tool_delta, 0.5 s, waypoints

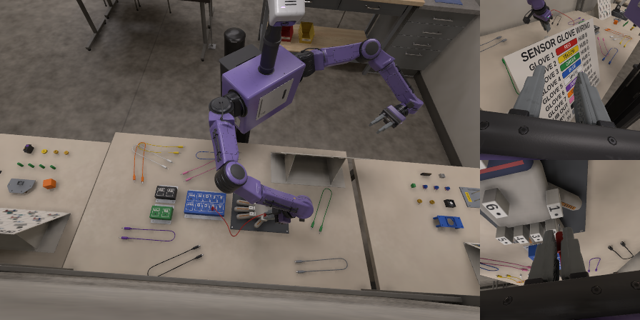R 192 1049 268, -53 85 3, -6 0 -100, 10. L 697 838 645, -83 24 -49, -51 0 86, 38. Base. Camera 1960, 5 88 47, 100 -6 0

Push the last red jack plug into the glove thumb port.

R506500510500500500490 L500500500 B500500500
